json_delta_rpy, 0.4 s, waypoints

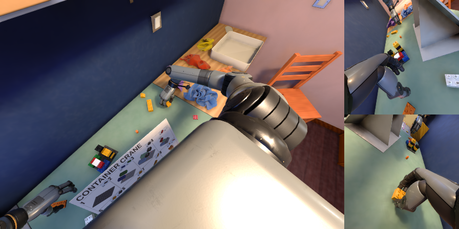R 494 -352 42, 1 0 -100, 4 100 0, 27, tips 17 22 123, 25 65 125, 6 66 124, -13 40 61. L 373 323 94, 0 0 -100, -44 90 0, 50, tips 17 -13 124, 27 -80 125, 6 -80 124, -13 -40 66. Base. Camera 100 -44 737, 38 -34 -86, -66 -75 0

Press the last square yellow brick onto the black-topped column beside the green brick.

{"right": {"position": {"x": 0.5, "y": 0.2, "z": 9.8}, "rotation": {"roll": 0.1, "pitch": 0.2, "yaw": 0.5}, "grip": 0.13, "thumb": {"thumb_x": 1.0, "thumb_y": 11.6, "thumb_z": -2.5}, "index": {"index_x": -1.0, "index_y": -6.9, "index_z": -1.9}, "middle": {"middle_x": 0.0, "middle_y": -4.9, "middle_z": -1.7}, "ring": {"ring_x": 0.0, "ring_y": 0.0, "ring_z": -3.0}}, "left": {"position": {"x": 0.0, "y": 0.1, "z": -0.1}, "thumb": {"thumb_x": 0.1, "thumb_y": -0.1, "thumb_z": 0.0}, "index": {"index_x": 0.0, "index_y": -0.1, "index_z": 0.0}, "middle": {"middle_x": 0.0, "middle_y": 0.3, "middle_z": -0.1}, "ring": {"ring_x": 0.0, "ring_y": 0.0, "ring_z": 0.1}}, "base": {"forward": 0.1, "left": 0.0, "turn_left": 0.0}}
